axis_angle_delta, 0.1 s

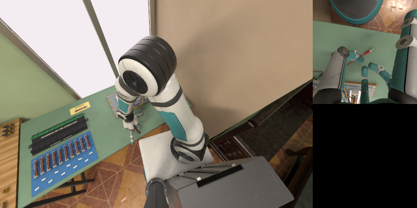R 322 248 54, 0 0 -100, 51 86 0, 17, tips 0 -16 133, 113 -36 129, 10 13 133, -10 13 133, -113 -37 129. Base. Camera 7 168 832, 50 -16 -85, -29 -96 0

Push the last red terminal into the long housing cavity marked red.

position: 0.0 0.1 -2.6; rotation: 0.29 0.35 -0.89 0.1; gripper: 1.7; thumb: 0.0 0.0 0.0; index: 0.0 0.0 0.0; middle: 0.0 0.0 0.0; ring: 0.0 0.0 0.0; little: 0.0 0.0 0.0
base: 0.0 0.0 0.0
